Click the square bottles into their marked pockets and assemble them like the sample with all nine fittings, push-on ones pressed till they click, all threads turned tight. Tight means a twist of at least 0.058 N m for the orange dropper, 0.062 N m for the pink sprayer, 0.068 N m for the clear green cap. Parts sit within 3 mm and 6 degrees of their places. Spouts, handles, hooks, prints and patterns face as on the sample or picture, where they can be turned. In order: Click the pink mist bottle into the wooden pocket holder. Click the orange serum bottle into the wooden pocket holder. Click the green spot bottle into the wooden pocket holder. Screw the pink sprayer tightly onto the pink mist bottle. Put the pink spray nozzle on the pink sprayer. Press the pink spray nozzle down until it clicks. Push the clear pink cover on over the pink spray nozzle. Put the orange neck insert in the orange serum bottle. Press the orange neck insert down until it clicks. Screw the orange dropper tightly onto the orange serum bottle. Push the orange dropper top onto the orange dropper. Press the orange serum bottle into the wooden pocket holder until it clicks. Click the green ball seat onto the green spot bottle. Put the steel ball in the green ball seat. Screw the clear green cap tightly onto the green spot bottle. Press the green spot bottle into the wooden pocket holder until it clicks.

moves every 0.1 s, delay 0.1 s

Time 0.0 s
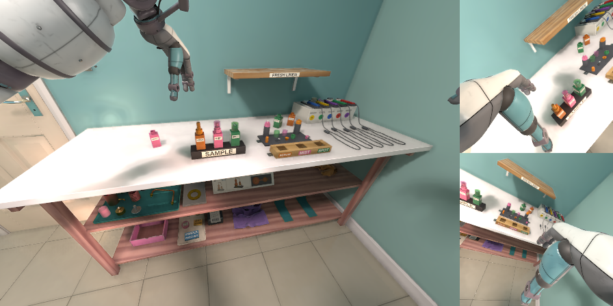C533 R612518312500600500509500600119t521486652i530630654m506630655e661495187 L461524383500600500491500400119t522514652i530370654m506370654e371525306 E506533

hold
R500498500 L500497500e502503502
R500492499e500494500 L500492499e506506505
R500485499e500487499 L500484499e509505507
R500479499e500481498 L500478499e512500507
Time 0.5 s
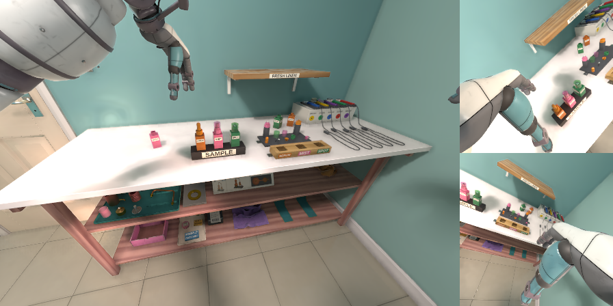C533 R612517312500600500509500600119t521486652i530630654m506630655e661496188 L461524383500600500491500400119t522514652i530370654m506370654e372528307 E506533

R500473499501500500500e498474498 L500472499501500500500e513495507
R499472499e498472498 L500472499e512491506
R499473499e498472498 L500474500e511488504
R500477500e498474498 L500477500e509486503
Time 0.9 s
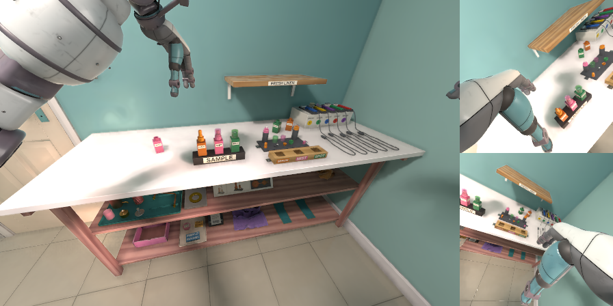C533 R612516314500600501509499600119t521486652i530630654m506630655e661496189 L461522386501600501491501400119t522514652i530370654m506370654e377536312 E506533

R501479501e498476499 L501479501e508487502
R501479501e498477499 L501479501e508487502
R500480500e499477499 L500480500e507487502
R499478500e499476499 L500479500e508486502
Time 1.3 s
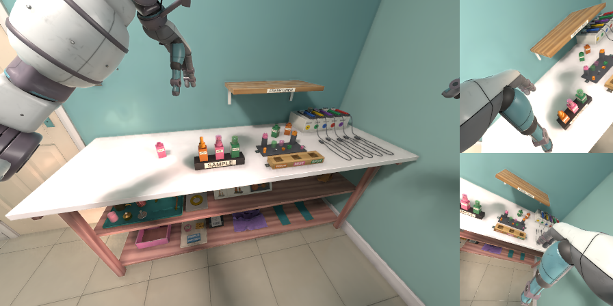C533 R613516316499600501510499600119t521486652i530630654m506630655e660494191 L461522388500600501491501400119t522514652i530370654m506370654e381539315 E506533

R499477500e499475499 L500478500e508485502
R500476500e498474499 L500476501e509485502
R501478501e498475499 L500477500e510486503
R501479501e499476500 L500480500e510489503
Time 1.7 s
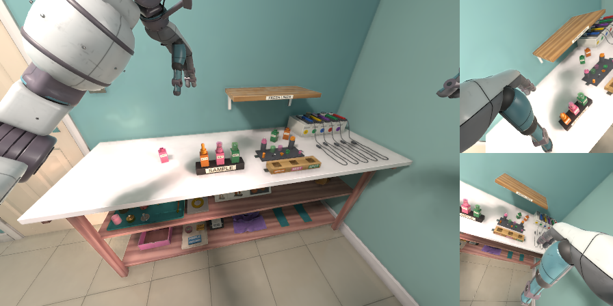C533 R613516319500600501509499600119t521486652i530630654m506630655e660494193 L461522390500600501491501400119t522514652i530370654m506370654e384543318 E506533

R500484501e500478500 L500484501e509491502
R500489501500500500500e501483500 L500490501e509496502
R500497501499500500500e501492502 L501497501499500501500e509503503
L501502501
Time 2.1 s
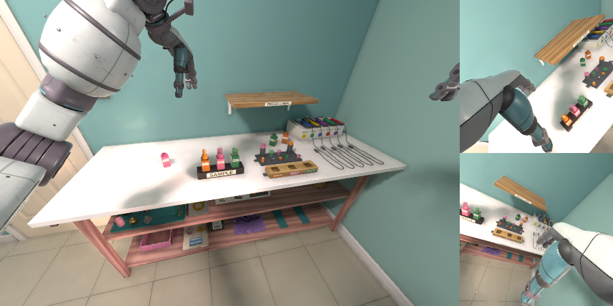C533 R613519321500600500510500600119t521486652i530630654m506630655e660493195 L462525393500600501491501400119t522514652i530370654m506370654e388548321 E506533

hold
hold
hold
hold
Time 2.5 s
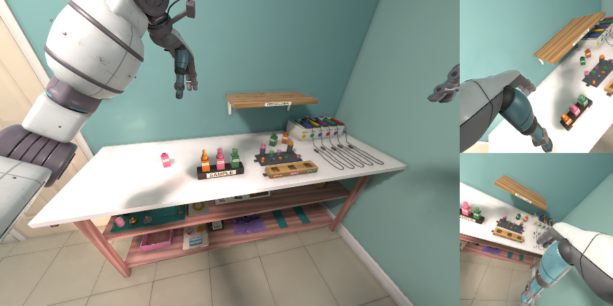C533 R613519321500600500509500600119t521486652i530630654m506630655e660493195 L462525393500600500491500400119t522514652i530370654m506370654e390549322 E506533

B500499500
B502497501
B504493503
B507490505
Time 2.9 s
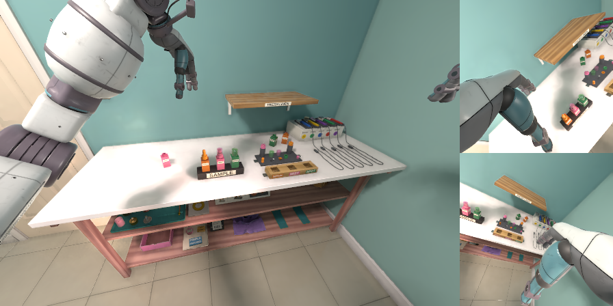C533 R613519321500600500509500600119t521486652i530630654m506630655e660493195 L462525393500600500491500400119t522514652i530370654m506370654e390549322 E506533

B509486507
B512482509
B514478510
B516476512
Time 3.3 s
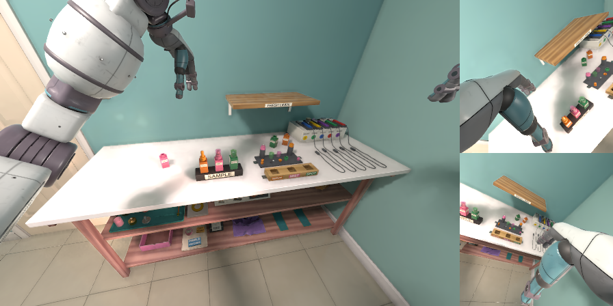C533 R613519321500600500510500600119t521486652i530630654m506630655e659493194 L462525393500600500491500400119t522514652i530370654m506370654e389549322 E506533

B518473513
B520470514
B521468515
B523466517
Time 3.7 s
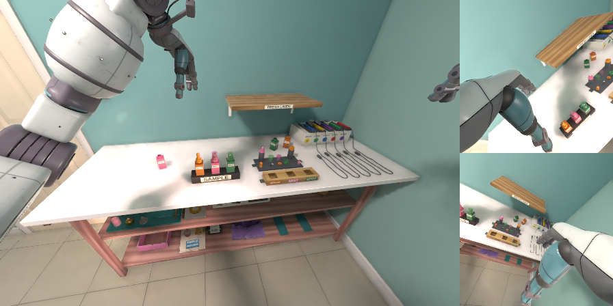C533 R613519321500600500510500600119t521486652i530630654m506630655e658493193 L462525393500600500491500400119t522514652i530370654m506370654e389549322 E506533

B524464518
B525462518
B526460519
L500500500 B527459519
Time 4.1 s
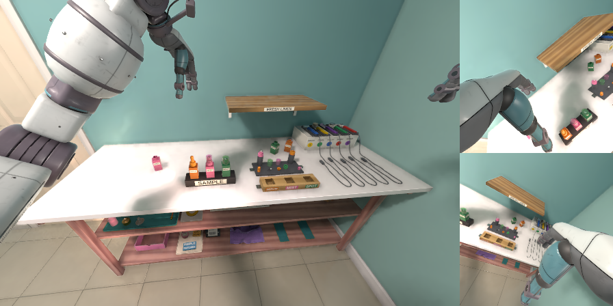C533 R613519321500600500510500600119t521486652i530630654m506630655e658493193 L462525393500600500491500400119t522514652i530370654m506370654e388549322 E506533

B527459520
B527459520
B527459520
B527459520
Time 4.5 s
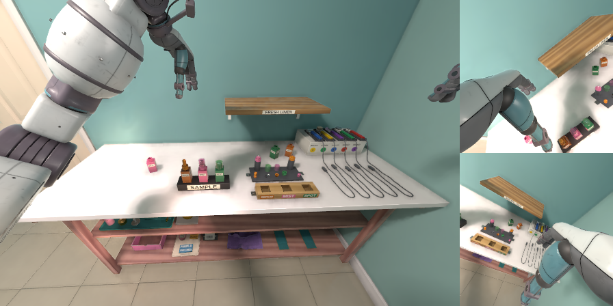C533 R613519321500600500510500600119t521486652i530630654m506630655e658493193 L462525393500600500491500400119t522514652i530370654m506370654e388549322 E506533

B527460519
B527461519
B526462518
B524464518
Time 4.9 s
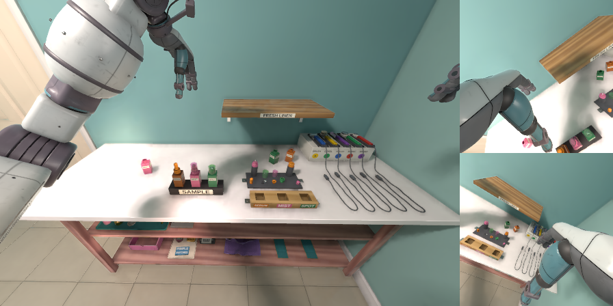C533 R613519321500600500510500600119t521486652i530630654m506630655e658493193 L462525393500600500491500400119t522514652i530370654m506370654e388549322 E506533

B522466516
B521468515
B519470514
B518473513
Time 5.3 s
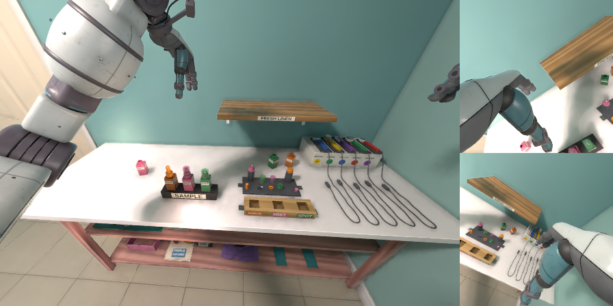C533 R613519321500600500510500600119t521486652i530630654m506630655e658493193 L462525393500600500491500400119t522514652i530370654m506370654e388549322 E506533

B516476512
B514479510
B511482509
B509486507
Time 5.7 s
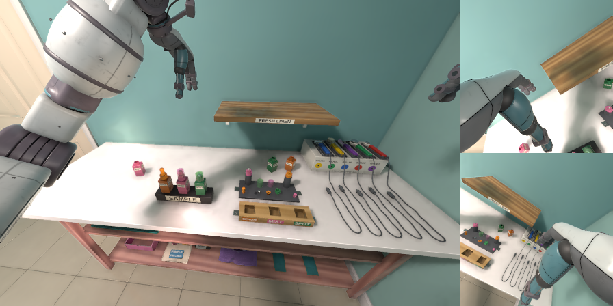C533 R613519321499600500510500600119t521486652i530630654m506630655e659493194 L462525393500600500491500400119t522514652i530370654m506370654e389549321 E506533

B507490505
B504493503
hold
hold
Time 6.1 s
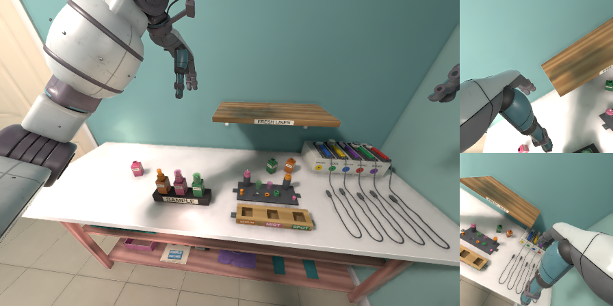C533 R613519321499600500510500600119t521486652i530630654m506630655e659493194 L462525393500600500491500400119t522514652i530370654m506370654e389549322 E506533

hold
hold
hold
hold
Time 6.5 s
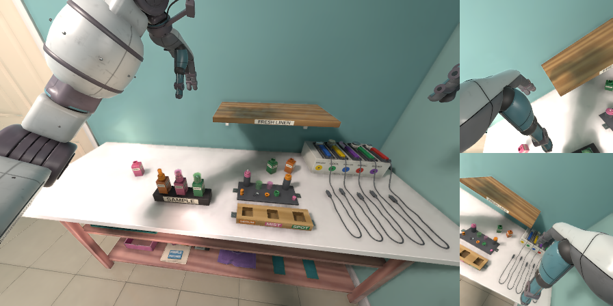C533 R613519321500600500509500600119t521486652i530630654m506630655e660493195 L462525393500600500491500400119t522514652i530370654m506370654e390549322 E506533

hold
hold
hold
E499501
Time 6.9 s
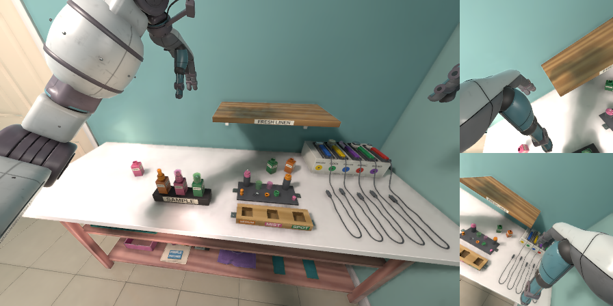C533 R613519321500600500509500600119t521486652i530630654m506630655e660493195 L462525393500600500491500400119t522514652i530370654m506370654e389549322 E506533

E488514
E469535
E454552
E455551
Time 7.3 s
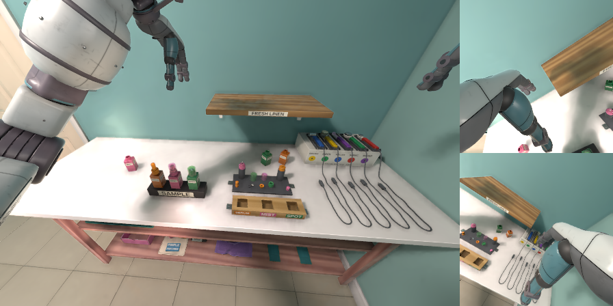C537 R607517328500600500503500600119t521486652i530630654m506630655e662492205 L452524391500600500497500400119t522514652i530370654m506370654e384548315 E502537

hold
hold
hold
hold
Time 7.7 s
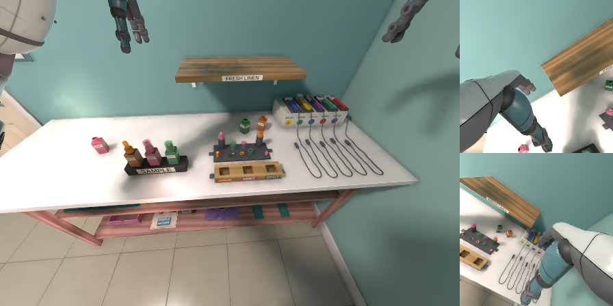C545 R594514343500600500490500600119t521486652i530630654m506630655e663489227 L431521384500600500510500400119t522514652i530370654m506370654e374545301 E495545

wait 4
Li501500500
Li502500500m501500500
Li503500500m503500500
hold
hold
hold
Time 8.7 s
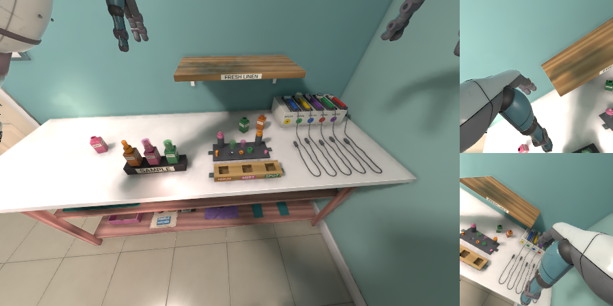C546 R593514343500600500490500600119t521486652i530630654m506630655e663489228 L431521384500600500510500401119t522514652i533371654m508370654e374545301 E495545

Li501500500
hold
R502500500 L498502500t500497501i500506501m500503500e496499497
R507500501 L494507500t500494501i500509501m500507500e488496490
R515500501 L487514500t500491501i500511500m500510500e478494481
R523499502 L478521499t500490501i500510500m500511500e470495473
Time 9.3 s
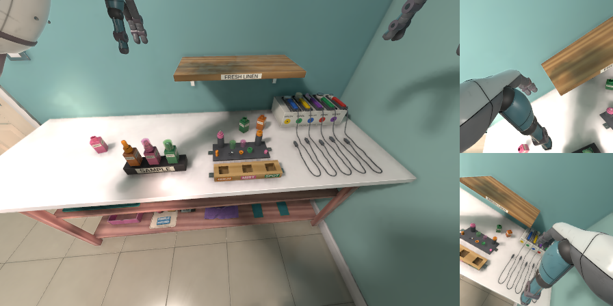C546 R595514343499600500490500600119t521486652i530630654m506630655e664490228 L429523384499600500510500401112t522509653i533378655m509375654e372544299 E495545

R526500502 L471530499t500490500i500510500m500511500e471505472
R522500502 L464535499t500489500i500510500m500511500
R515500501 L461539500500506499500t500489500i500511500m500511500
R507500501 L458541500500517499500t499490500i500511500m500511500
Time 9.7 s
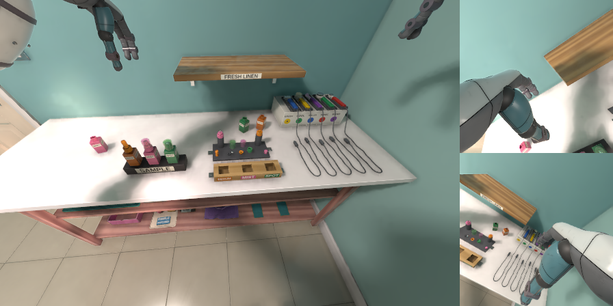C546 R604514344499600500490500600119t521486652i530630654m506630655e667497227 L417534384499600500510500400086t522496653i533391655m509389654e360545288 E495545

L457540500500526499500t499489500i500511500m500511500
L457539499500529500500t500490500i500511500m500511500
R500500500 L457539499500529500500t500491500i500505500m500506500
L458539500500529499500t500492500i500504500m500505500
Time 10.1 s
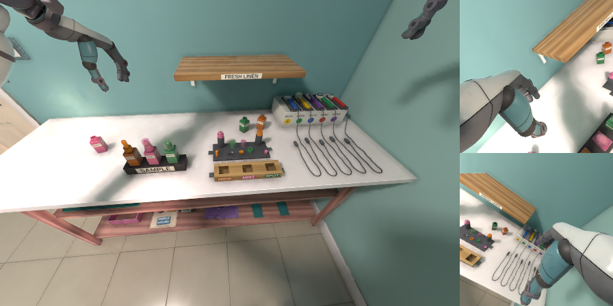C546 R606514344499600500490500600119t521486652i530630654m506630655e668498227 L400550383499600500475500403059t521484653i533405655m509402655e351555274 E495545

L458539500500528499500t500498500m500504500e491512481
L458539500500528500500t500497500e495510487
L457539500500528500500t501495499i500504499m500503499e499509494
L458540500500529500500t500499500i501500500m500501500
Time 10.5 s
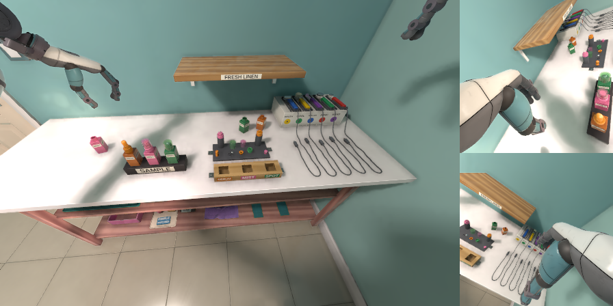C546 R606514344499600500490500600119t521486652i530630654m506630655e667498227 L383567383500600500439500421051t521479653i533407655m509407654e347561266 E495545

L458539500500529500500t500499500i500499500
L458538500500530500500
L459539500499526501500
L459539500499517501500
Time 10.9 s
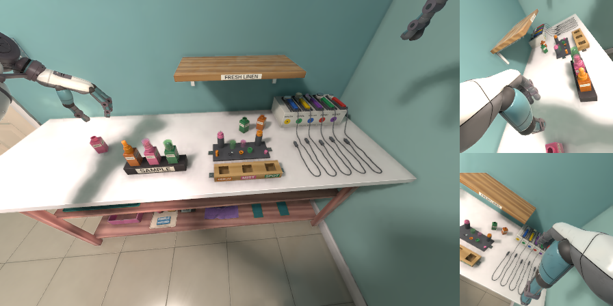C546 R606514344500600500490500600119t521486652i530630654m506630655e667498227 L366583383501600501412502452049t521477653i533407654m509407654e349565268 E495545

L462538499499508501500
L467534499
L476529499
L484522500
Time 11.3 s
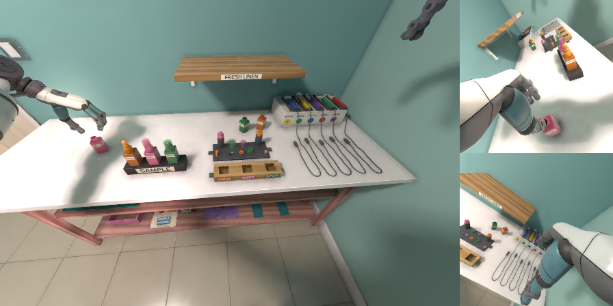C546 R606514344500600500490500600119t521486652i530630654m506630655e668498227 L351598382502600500408501462049t521477653i533407654m509408654e352567272 E495545

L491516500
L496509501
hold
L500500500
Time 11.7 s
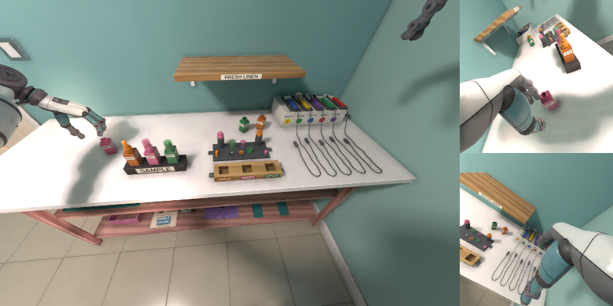C546 R606514344500600500490500600119t521486652i530630654m506630655e667498227 L348604382501600500408501462049t521477653i533407654m509408654e353568273 E495545

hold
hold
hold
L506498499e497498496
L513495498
